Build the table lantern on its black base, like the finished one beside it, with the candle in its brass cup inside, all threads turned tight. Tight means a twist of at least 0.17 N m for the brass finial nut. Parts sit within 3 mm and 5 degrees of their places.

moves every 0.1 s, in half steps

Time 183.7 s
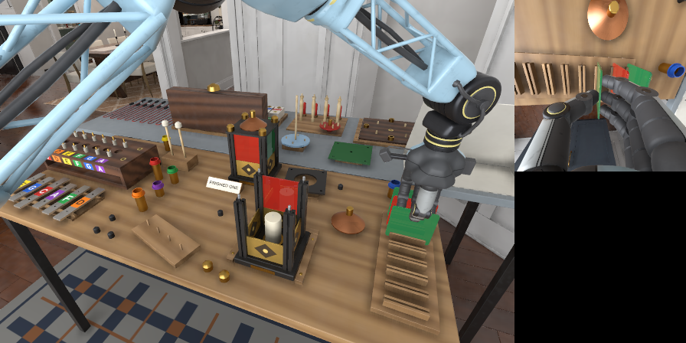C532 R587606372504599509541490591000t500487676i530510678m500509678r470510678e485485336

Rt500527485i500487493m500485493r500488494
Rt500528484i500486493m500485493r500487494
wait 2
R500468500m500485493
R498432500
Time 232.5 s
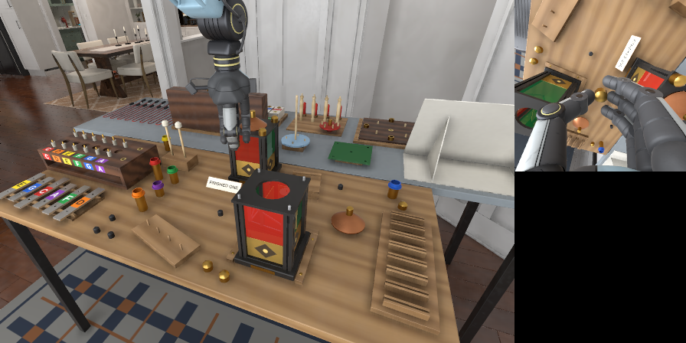C532 R482575415500600501494499600020t500478676i530513677m500522679r470513677e431449329

R516468469500408500500
R519474463500408500500t500507498m500488496r500499500
R521476463500408500500t500511496i500497499m500486495r500497499
R523482460498410500500t500513495i500496499m500485495r500496499
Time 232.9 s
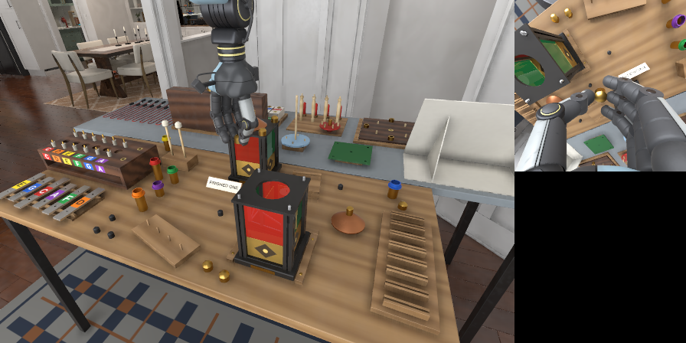C532 R486569408500600501435499576019t500479676i530512676m500521679r470512676e436445320

R523484460498412500500
R524488458500414500500t500511496i500499500
R524490456500414500500m500486495
R526492452500414500500t500509497m500487496r500501500
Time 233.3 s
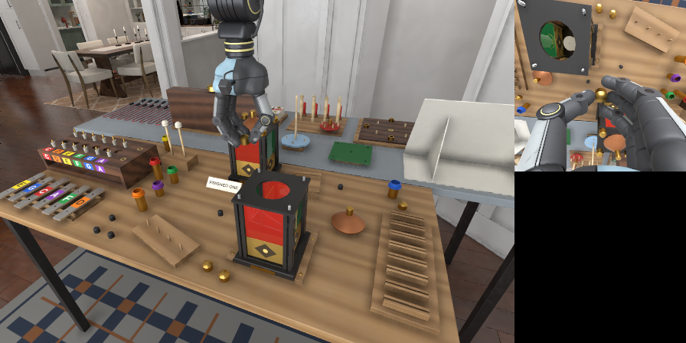C532 R491567400499600501404499526019t500479676i530510676m500522679r470510676e440442312

R529500449498414500500i500501500
R531508447498416500500t500508497
R524520456498430500500m500486495
R514530472500448500500
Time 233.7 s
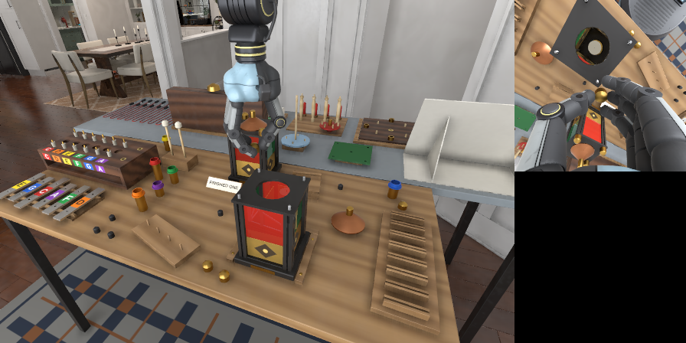C532 R496568391499600500402499478019t500479676i530511676m500522679r470511676e444441306

R507528489500470500500t500509497
Rm500485495
R500502500t500510497
hold
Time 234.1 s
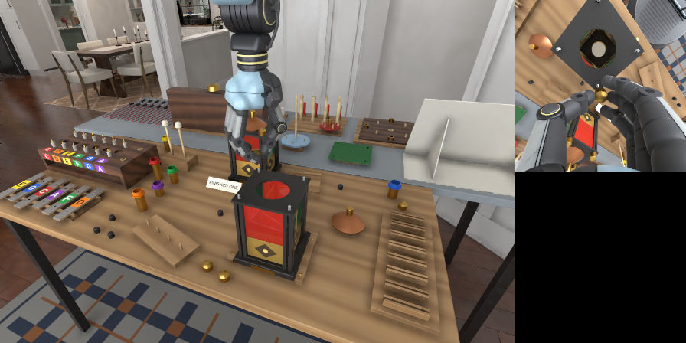C532 R496571390499600500406499465019t500479676i530511676m500522679r470511676e446441306

R500502500500500500500
hold
Rt500508497m500487495
R500506500m500488496
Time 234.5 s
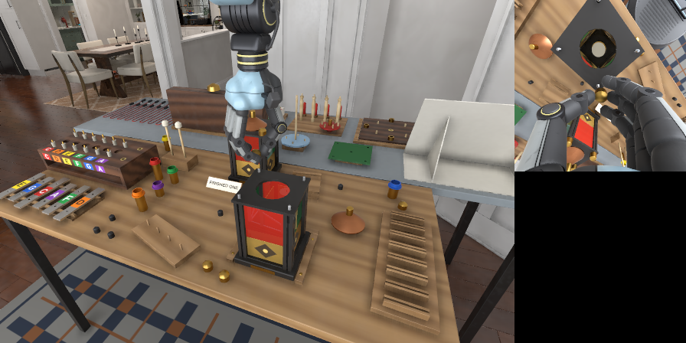C532 R497571390499600500406499465019t500479676i530511676m500522679r470511676e446441306

R507516503t500507498m500487496r500501501
R511528505m500486495
R508532503i500501500
R502528500m500488496
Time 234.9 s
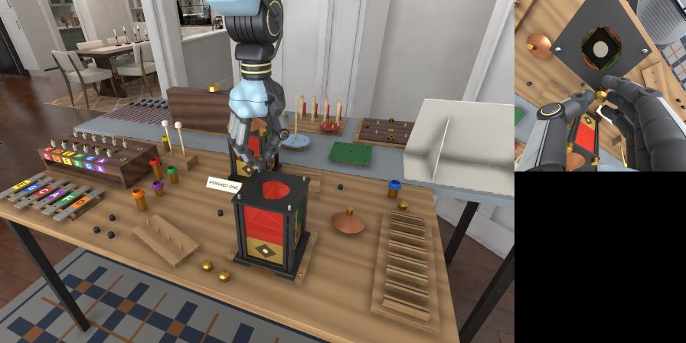C532 R498575390499600499406499465019t500479676i530511676m500521679r470512677e448443308

Rt500507498i500501501
R500506500r500501500
hold
Rt500506498i500501500m500489497
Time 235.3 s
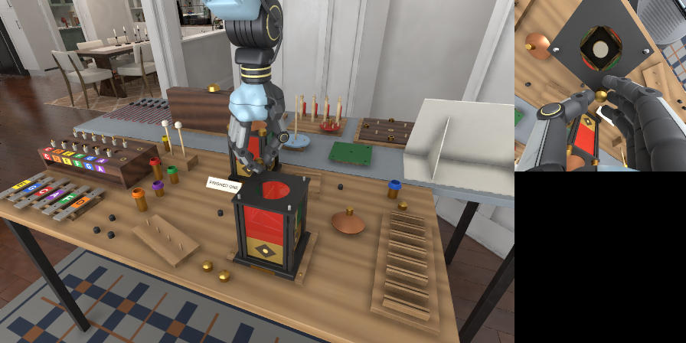C532 R498577390499600499406499465019t500478677i530512677m500521679r470513677e449444309

Rm500490497
R500502500
R500506500m500489496
R500508500
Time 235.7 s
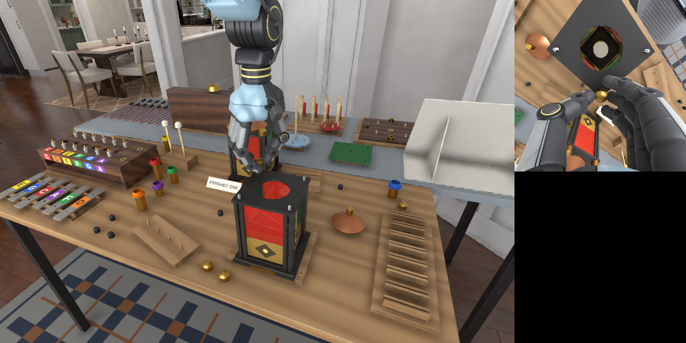C532 R498578390499600500406499465019t500478677i530513677m500521679r470513677e449444309

R500510500
R500508500
R500510498t500508497i500499500m500488496
R500510498
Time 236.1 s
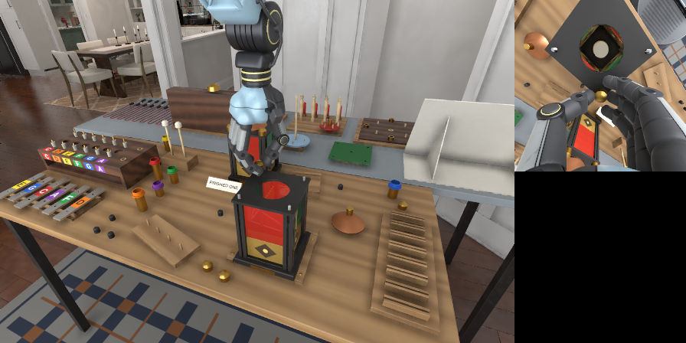C532 R498579390499600500406499465019t500478676i530513677m500521679r470513677e449444309

R500512498
R500508500
hold
hold
hold
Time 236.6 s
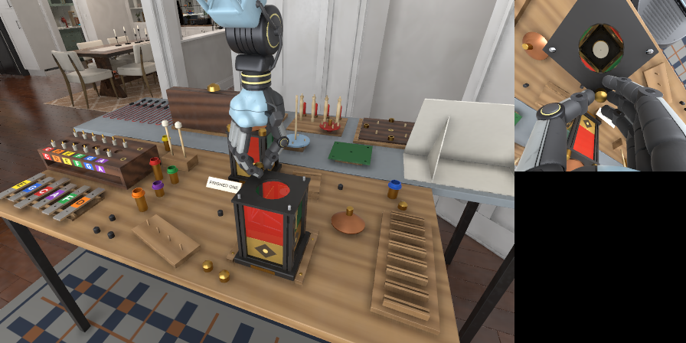C532 R498580390499600500406499465019t500479676i530512677m500521679r470513677e450444310

hold
hold
R500504500
hold
R500506500
hold
R500502500r500499500
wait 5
R500502498500538500500
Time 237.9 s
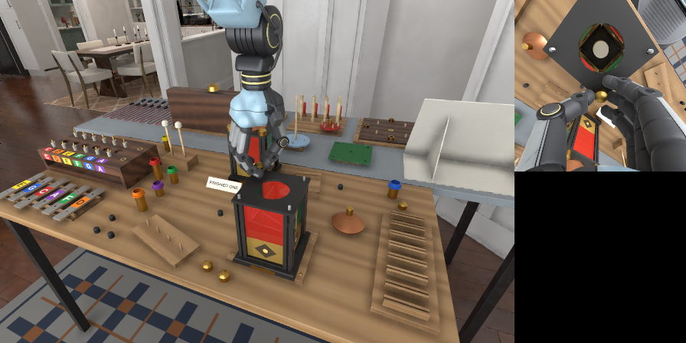C532 R498580390499600500406499466019t500479676i530512677m500521679r470512677e450444310

R500502498500576500500
R500502498500596500500
R500502498500598500500
R498502498500598500500
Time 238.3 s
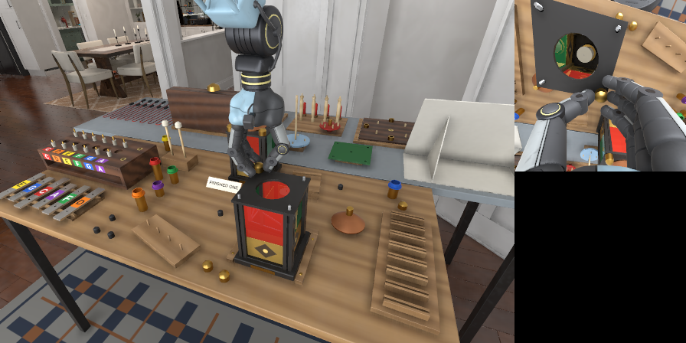C532 R498580390499600500405499531019t500479676i530512677m500521679r470512677e446444312

R498502498500598500500
R498502498500598500500
R498502498500598500500
R498502500500598500500
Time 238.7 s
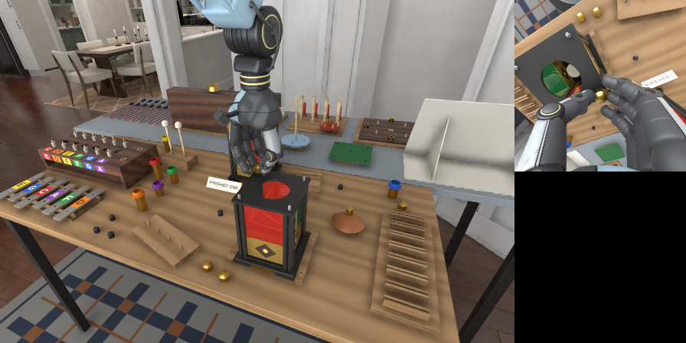C532 R498580390500600501438499579019t500479676i530512677m500521679r470512677e441444314

R498502500500598500500
R498502500500598500500
R498502500500598500500e470500516
R498502500500598500500
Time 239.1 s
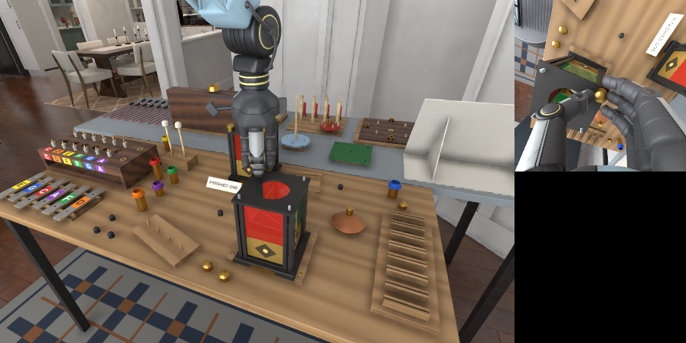C532 R497580390500600501510499600019t500479676i530512677m500521679r470512677e436444318

R498504500500598500500
R498504500500598500500
R498502500500596500500
R498502502500596500500
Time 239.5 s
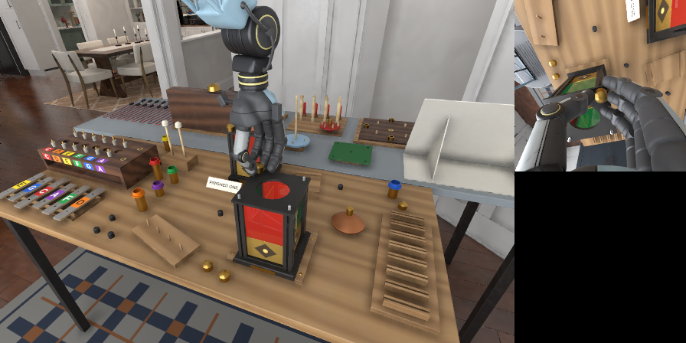C532 R497580390501600500564499577019t500479676i530512677m500521679r470512677e431445322

R500502502502598500500
R500504502502598500500e467508523
R500504502500598500500
R500504502500598500500
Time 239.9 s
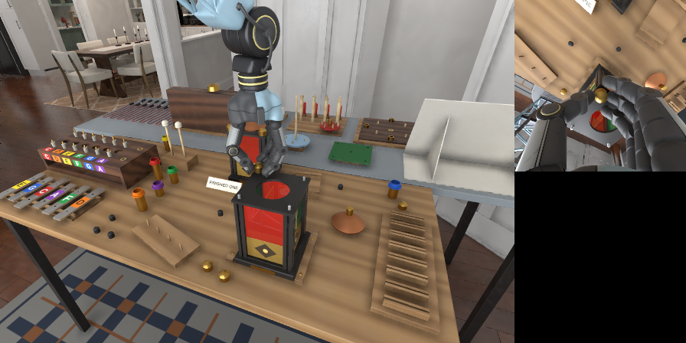C532 R497581390501600500599499512019t500479676i530512677m500521679r470512677e425447326

R500502502500600500500
R500502502500602500500
R502504502500602500500
R502504502500602500500
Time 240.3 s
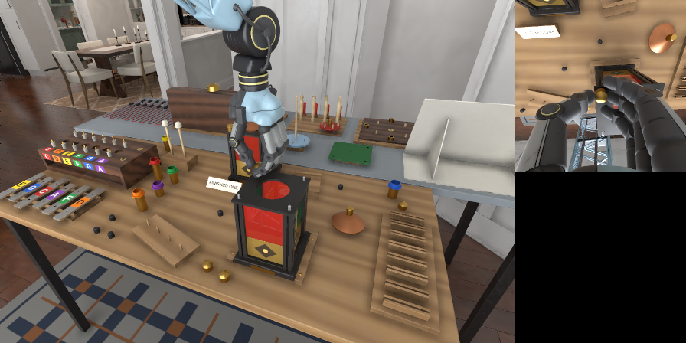C532 R497580391501600500583499445019t500479676i530512677m500521679r470512677e419449331

R502504500500602500500
R502504500498604500500
R502504500500604500500e459526538
R502504500500606500500
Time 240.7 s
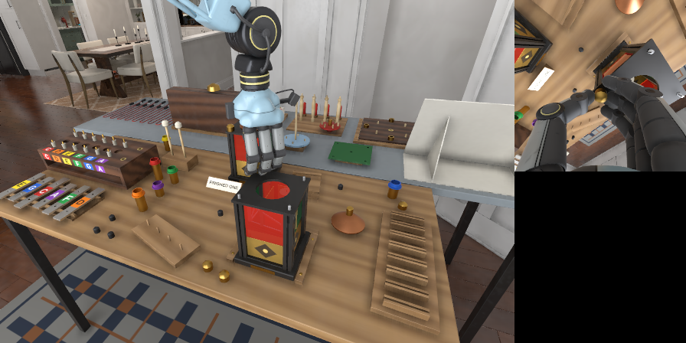C532 R498581391500600499535499406019t500479676i530512677m500521679r470512677e412453338

R502504500500606500500
R502504500498588500500
R502502500498548500500
hold
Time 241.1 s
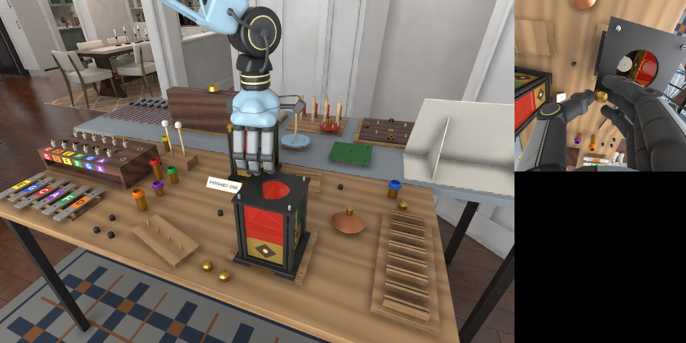C532 R498580391500600499477499403019t500479676i530512677m500521679r470512677e406458344

hold
R500504500
R500504500500500500500t500506498m500489497
R500502498t500502499m500496499
R498500498500496500500t500499500m500501500
R498500498500464500500i500501500r500501500
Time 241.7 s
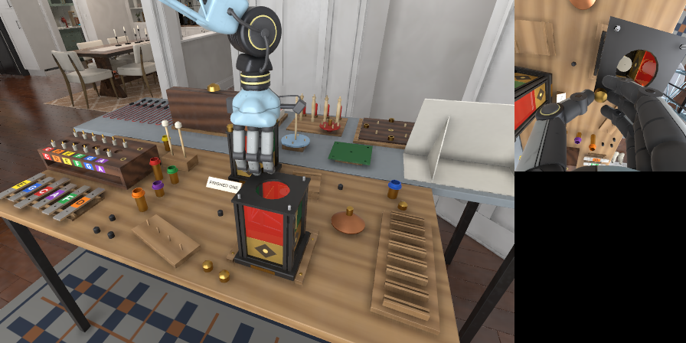C532 R498580390500600499478499402021t500477676i530512677m500522679r470512677e406458344

R498502498500424500500i500502500m500501500r500502500
R500502498500400500500t500499500m500501500
R500502498500394500500t500498500i500503500m500502500r500503500
R500500498500394500500t500494499i500508500m500505499r500508500
